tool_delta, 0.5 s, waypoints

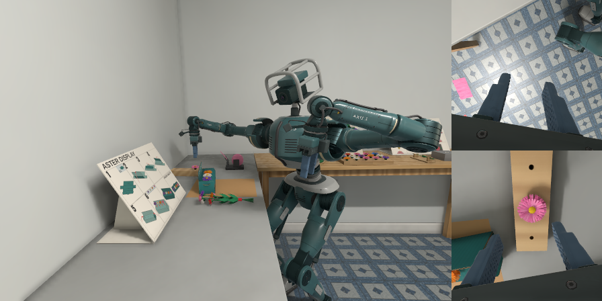R -200 282 1368, -1 100 0, -5 0 100, 62. L 254 213 693, -10 99 11, 69 -1 72, 40. Base. Camera 416, -1 19 98, 100 4 0

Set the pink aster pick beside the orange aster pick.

R506510540500500506500 L500500500500500500500 B500500500
